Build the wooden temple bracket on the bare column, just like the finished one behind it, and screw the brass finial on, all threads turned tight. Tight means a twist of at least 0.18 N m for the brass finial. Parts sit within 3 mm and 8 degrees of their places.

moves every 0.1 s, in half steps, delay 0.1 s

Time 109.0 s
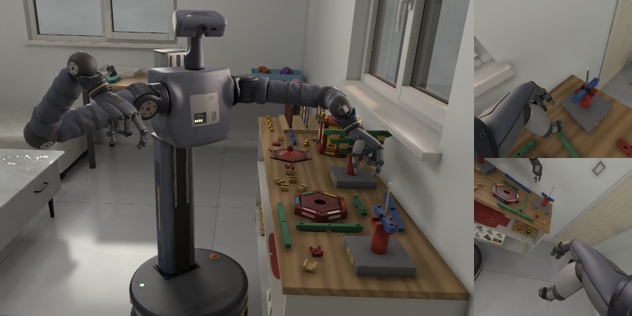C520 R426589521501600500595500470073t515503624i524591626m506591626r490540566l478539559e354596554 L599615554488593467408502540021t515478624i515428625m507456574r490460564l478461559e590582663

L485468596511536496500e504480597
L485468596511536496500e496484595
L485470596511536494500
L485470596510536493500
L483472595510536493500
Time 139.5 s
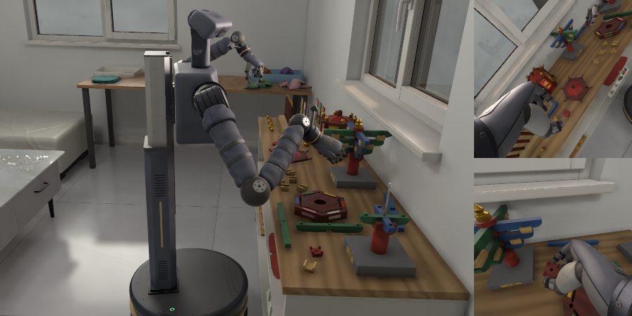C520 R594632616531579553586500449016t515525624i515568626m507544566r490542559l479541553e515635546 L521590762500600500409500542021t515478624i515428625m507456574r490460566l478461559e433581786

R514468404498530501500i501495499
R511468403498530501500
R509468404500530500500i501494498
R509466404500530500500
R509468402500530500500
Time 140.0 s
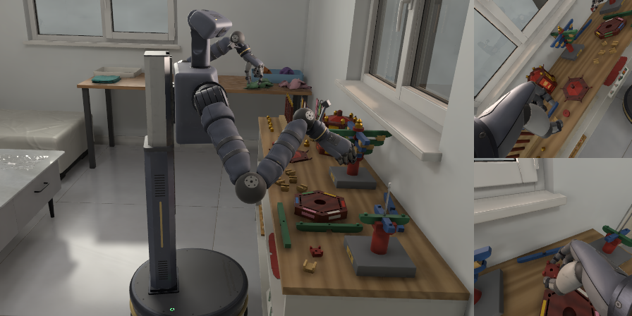C520 R597623588544579542568501427016t515524624i515567625m507544566r490542559l479541553e511628537 L521590762500600500409500542021t515478624i515428625m507456574r490460566l478461559e433581786

R507468403500530500500i500496499l500499501e486472471
R505468403498530501500e489470474
R507468403498530501500e491474480
R508470404500530500500e494476481
R508470404499530498500
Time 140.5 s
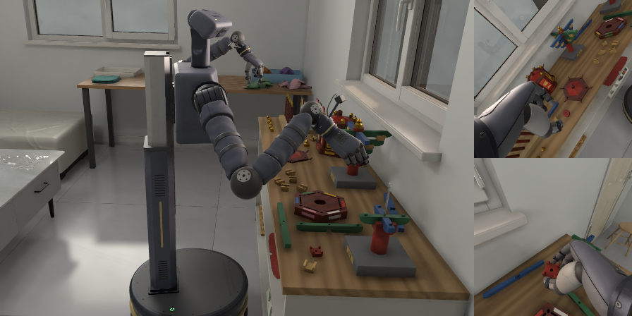C520 R600614561554580528545501411016t515524624i515568625m507544566r490542559l478540554e508620531 L521590762500600500409500542021t515478624i515428625m507456574r490460566l478461559e433581786

R507470403498530501500
R507470403498530501500
R507472403500530500500
R509474402500530500500e502472487
R508476404499530498500e504470488
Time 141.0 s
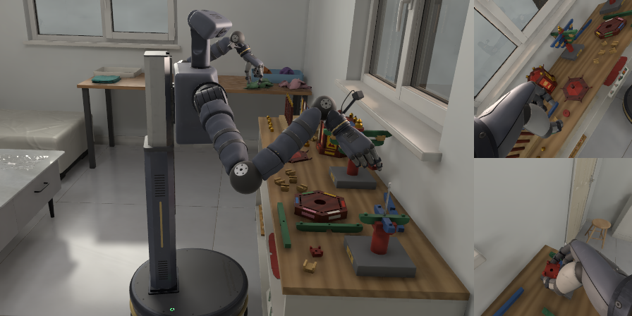C520 R602606533559580512518501402016t515524624i515568625m507544566r490542559l478540554e508614528 L521590762500600500409500542021t515478624i515428625m507456574r490460566l478461559e433581786

R508482411497528499500t501507499i501494499e506476492
R506494426498520501500t501508499i501493499m500501499r500500499l500501499e502484495
R504502444500512500500t501509498i501492498m500501498r500500498l500501498
R500504470500506500500t501507499i501492499
Rt501504499i501495499
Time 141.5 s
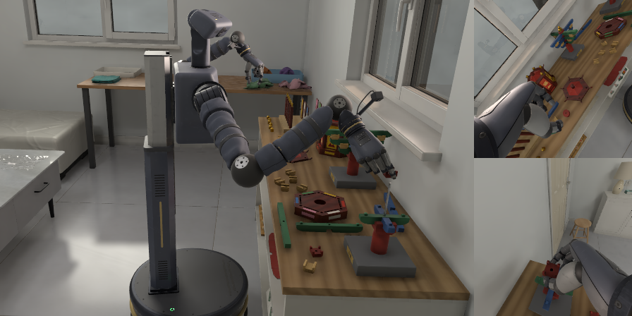C520 R604604513560580500499501400016t515525624i515568625m507545565r490542558l478541553e508610526 L521590762500600500409500542021t515478624i515428625m507456574r490460566l478461559e433581786

Rm500500501r500500501l501500501
Ri500495499
Rt500505499m500499502
hold
hold
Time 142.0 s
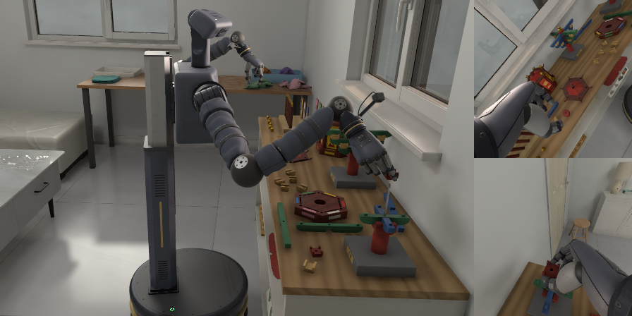C520 R604604513560580500499500400016t516524624i515568625m507544566r490542559l479541553e508610526 L521590762500600500409500542021t515478624i515428625m507456574r490460566l478461559e433581786

R503508501499500503500
R504514501499498504500
R504514501
R502512499
R500512500
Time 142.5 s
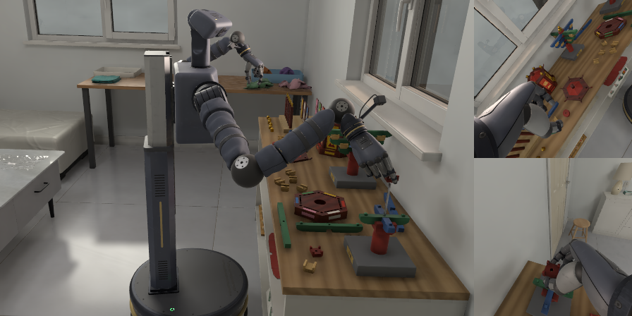C520 R604606513559581500500500400016t516524624i515568625m507544566r490542559l479541553e508611526 L521590762500600500409500542021t515478624i515428625m507456574r490460566l478461559e433581786

R500512500
R500506500
hold
hold
hold
hold
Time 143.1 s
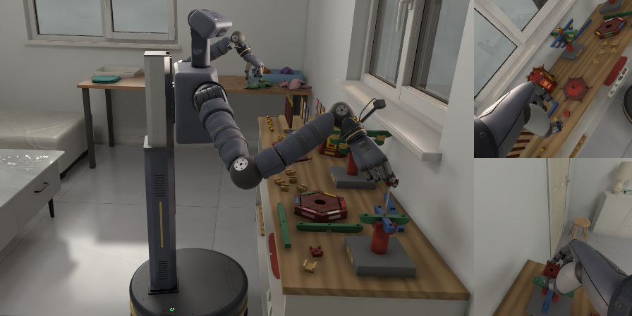C520 R604608513559581500500500400016t516524624i515568625m507544566r490542559l479541553e508612527 L521590762500600500409500542021t515478624i515428625m507456574r490460566l478461559e433581786

R500506500498498501500
R499512498496496501500
R499514498
R500512500
hold
hold
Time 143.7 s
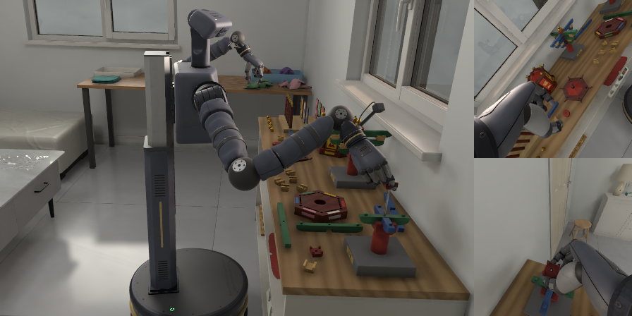C520 R604611512558581500502498400016t516524624i515568625m507544566r490542559l479541553e506613527 L521590762500600500409500542021t515478624i515428625m507456574r490460566l478461559e433581786

R500500500
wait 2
R500522500
R501544502
R501560502499500498500t499505499l500499501e480526505
R500564500e479526505
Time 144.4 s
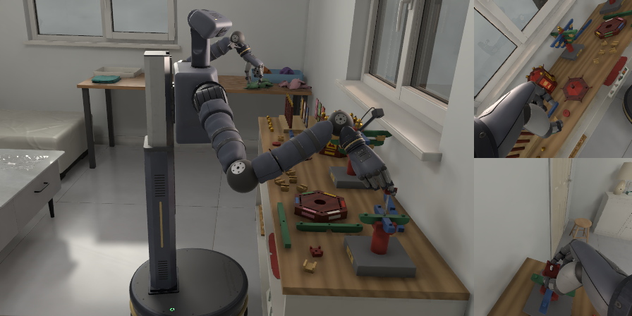C520 R605618513559581500502498400016t516524624i515568625m507544566r490542559l479541553e504617528 L521590762500600500409500542021t515478624i515428625m507456574r490460566l478461559e433581786

R500562500e482526508
R500550500
R498532501
R500518500
R500510500
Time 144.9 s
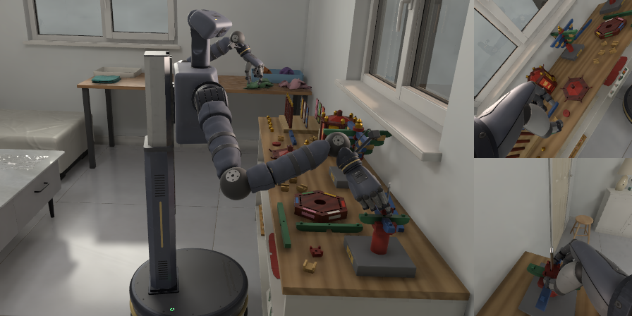C520 R604631513559581499502498400016t515525624i515568626m507544566r490542559l479540554e500622529 L521590762500600500409500542021t515478624i515428625m507456574r490460566l478461559e433581786

R500506500500498500500
R500502500
hold
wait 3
R500502500t500502500i500497500
Rt500499500i500499500
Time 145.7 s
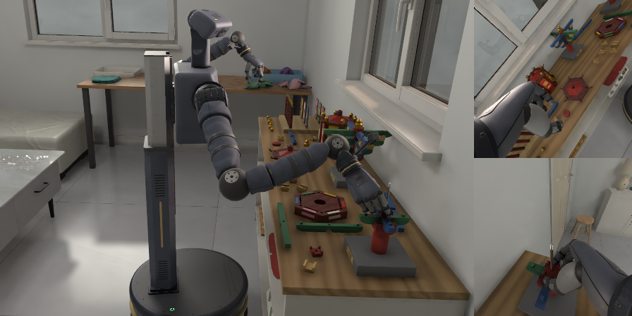C520 R605632513559581500503498400016t515525624i515568626m507544566r490542559l479540554e500622529 L521590762500600500409500542021t515478624i515428625m507456574r490460566l478461559e433581786

Rt500498500i500501500
Rt500497500i500503500
R500500500t499496500i500504500
R500494500501498502500t499491500i500508500m500500502r500499502l500500501
R497472499499494504500t499486500i500510500m500500505r500500503l500499502
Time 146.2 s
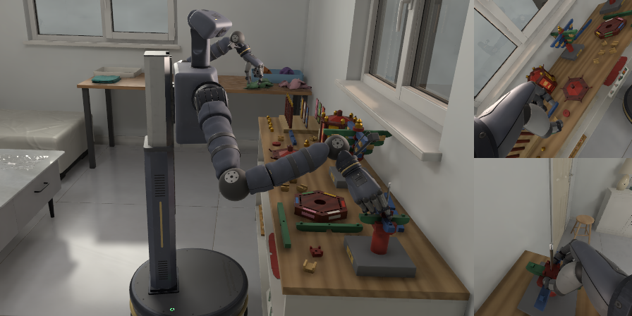C520 R604632513559581500503498400021t515522624i515572626m507544567r490542559l479540554e500622529 L521590762500600500409500542021t515478624i515428625m507456574r490460566l478461559e433581786

R494452496499488509500t500491500m500500506r499501503l500499504
R480454492499480515500t500497500r499500503
R467470490498474520500t501501500m500500503r500500502
R458496487496470520500r500500502l501500502
R453516486494468521500r500500502
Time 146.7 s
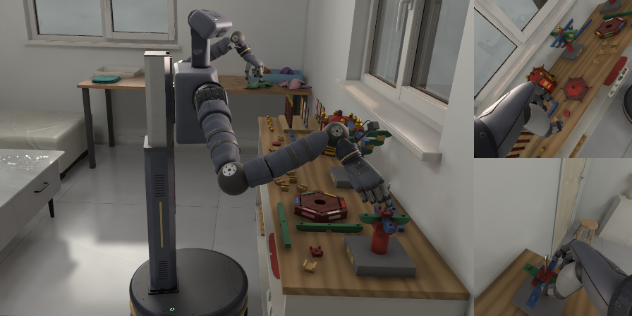C520 R599623511548588508520498402035t515512624i515581626m507543574r490542564l478539558e496615525 L521590762500600500409500542021t515478624i515428625m507456574r490460566l478461559e433581786

R451528487494468521500r500499501
R453530486494470521500r500499501
R453532486493470522500
R453532486490470520500r500499501
R454532488487470519500
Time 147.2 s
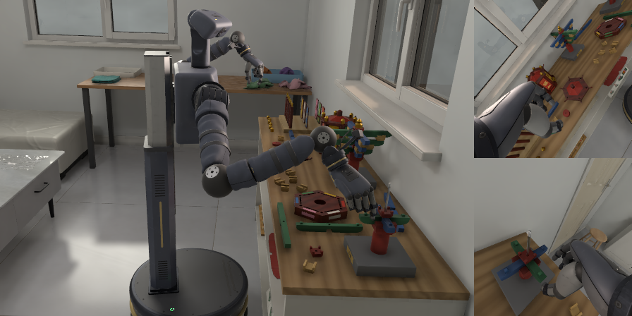C520 R585631508526596513548499412035t515512624i515581626m507543574r490541565l479539560e485619524 L521590762500600500409500542021t515478624i515428625m507456574r490460566l478461559e433581786

R454532488487470519500
R454534488487470517500e458504502
R454534490487470517500
R453534491484470516500
R454534490484470516500
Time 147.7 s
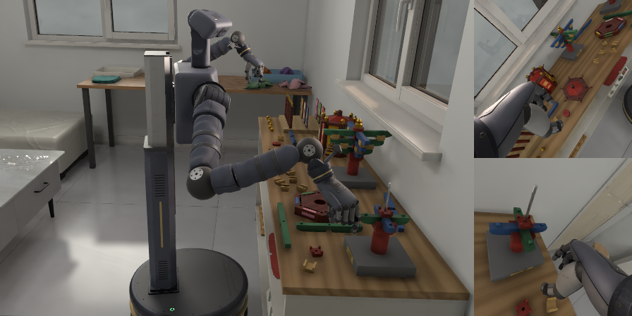C520 R571641504507600506571499430035t515512624i515581626m507543574r490540566l479539560e474621526 L521590762500600500409500542021t515478624i515428625m507456574r490460566l478461559e433581786

R454538490484470514500
R455538492483470512500
R457540491483470512500
R459542493483470512500
R466546495484476510500
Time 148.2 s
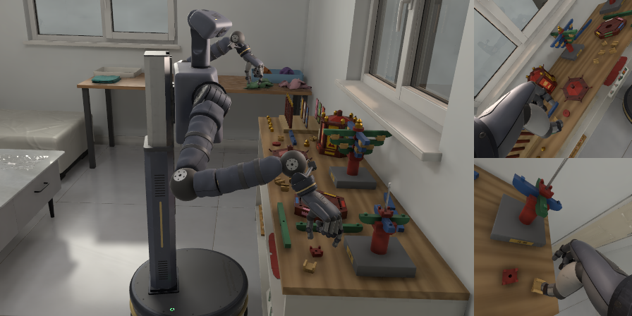C520 R558651501495599490588500453035t515512624i515581626m507543574r490540566l479539560e462623529 L521590762500600500409500542021t515478624i515428625m507456574r490460566l478461559e433581786

R475546496487482506500
R487530498494490502500
hold
R498500501500500500500
hold
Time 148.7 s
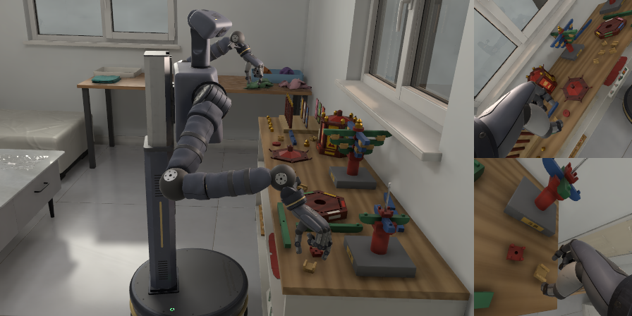C520 R554658500492598481593500464035t515512624i515581626m507543574r490540566l479539560e457624531 L521590762500600500409500542021t515478624i515428625m507456574r490460566l478461559e433581786

hold
hold
R501514497t500505500i501495499
R500530494
R498536494t500505500i500495500
R499534496t500504500i500496500e495504504
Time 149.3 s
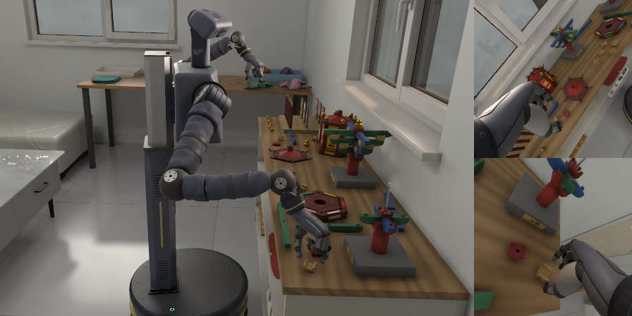C520 R554664499492598482593500464028t515517624i515576625m507543574r490540566l479539560e457626532 L521590762500600500409500542021t515478624i515428625m507456574r490460566l478461559e433581786

R500526500t500504500i500496500
R500516500t500504500i500495500
R500508500t500504500i500496500
Rt500504500i500496500
Rt500504500i500495500
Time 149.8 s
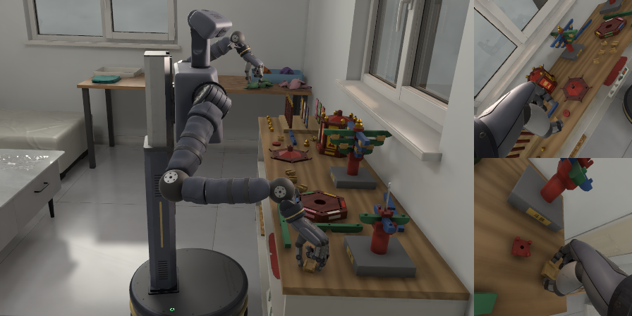C520 R553668499492598482593500464019t516523624i515570625m507543574r490540566l479539560e456626532 L521590762500600500409500542021t515478624i515428625m507456574r490460566l478461559e433581786

Rt500504500
Rt499500500i500499500
R502494499t500504499i501496499m499500499r500500499l500500499
R510472499500504500500t500509498i501491498m500500497r500500497l500500497
R523448499500512500500t501512497i501489497
